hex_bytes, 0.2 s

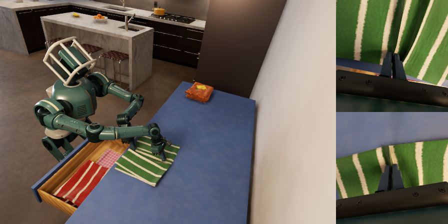R 62 904 806, 34 93 -13, -37 0 -93, 5. L -121 903 878, 32 94 -12, -36 1 -93, 5. Base. Camera 1761, 6 57 82, 100 -10 0

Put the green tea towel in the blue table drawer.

8058017F4800800800F048057F77F07FB7FE818FFF800800800
